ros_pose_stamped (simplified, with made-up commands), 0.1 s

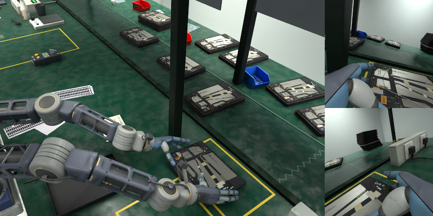R 868 -599 62, 78 42 -47, 45 -89 -5, 81, tips 16 -10 103, 21 111 91, 3 117 96, -10 81 102. L 850 -429 61, 33 -82 -47, -91 -40 5, 81, tips 9 8 103, 21 -111 91, 4 -118 95, -11 -80 103. Camera 391 -988 849, 44 65 -62, 83 -56 0
right_pose: {position: {x: 0.8678, y: -0.5990, z: 0.0623}, orientation: {x: -0.838, y: -0.187, z: -0.494, w: 0.139}}
right_gripper: {position: 0.0806}
right_thumb: {thumb_x: 0.0158, thumb_y: -0.0097, thumb_z: 0.1029}
right_index: {index_x: 0.0206, index_y: 0.1110, index_z: 0.0915}
right_middle: {middle_x: 0.0031, middle_y: 0.1170, middle_z: 0.0957}
right_ring: {ring_x: -0.0102, ring_y: 0.0810, ring_z: 0.1023}
left_pose: {position: {x: 0.8496, y: -0.4287, z: 0.0613}, orientation: {x: 0.726, y: -0.456, z: 0.418, w: 0.301}}
left_gripper: {position: 0.0806}
left_thumb: {thumb_x: 0.0094, thumb_y: 0.0076, thumb_z: 0.1035}
left_index: {index_x: 0.0206, index_y: -0.1113, index_z: 0.0913}
left_middle: {middle_x: 0.0039, middle_y: -0.1176, middle_z: 0.0955}
left_ring: {ring_x: -0.0110, ring_y: -0.0805, ring_z: 0.1028}

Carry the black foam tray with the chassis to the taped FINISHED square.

right_pose: {position: {x: 0.8868, y: -0.5986, z: 0.0489}, orientation: {x: -0.834, y: -0.175, z: -0.503, w: 0.143}}
right_thumb: {thumb_x: 0.0078, thumb_y: -0.0087, thumb_z: 0.1029}
right_index: {index_x: 0.0207, index_y: 0.1127, index_z: 0.0895}
right_middle: {middle_x: 0.0031, middle_y: 0.1172, middle_z: 0.0956}
right_ring: {ring_x: -0.0089, ring_y: 0.0750, ring_z: 0.1029}
left_pose: {position: {x: 0.8651, y: -0.4311, z: 0.0480}, orientation: {x: 0.719, y: -0.458, z: 0.418, w: 0.312}}
left_thumb: {thumb_x: 0.0164, thumb_y: 0.0076, thumb_z: 0.1035}
left_index: {index_x: 0.0205, index_y: -0.1113, index_z: 0.0913}
left_middle: {middle_x: 0.0039, middle_y: -0.1177, middle_z: 0.0954}
left_ring: {ring_x: -0.0090, ring_y: -0.0755, ring_z: 0.1033}
